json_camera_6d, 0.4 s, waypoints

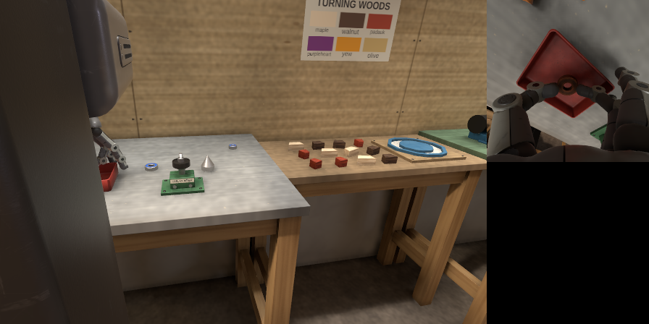R -425 21 734, -2 93 37, 62 -28 73, 29, tips 0 -28 159, 30 93 177, 0 25 162, -30 93 177. Camera 1169, 2 -92 -38
{"arm": {"position": [-0.425, 0.021, 0.734], "rotation": [-0.785, -0.248, 0.568, 0.619, -0.281, 0.733], "gripper": 0.029, "thumb": [0.000, -0.028, 0.159], "index": [0.030, 0.093, 0.177], "middle": [0.000, 0.025, 0.162], "ring": [-0.030, 0.093, 0.177]}}

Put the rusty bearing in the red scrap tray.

{"arm": {"position": [-0.426, 0.041, 0.743], "rotation": [-0.779, -0.253, 0.574, 0.627, -0.280, 0.727], "gripper": 0.015, "thumb": [0.000, -0.019, 0.153], "index": [0.030, 0.094, 0.177], "middle": [0.000, 0.011, 0.155], "ring": [-0.030, 0.094, 0.176]}}
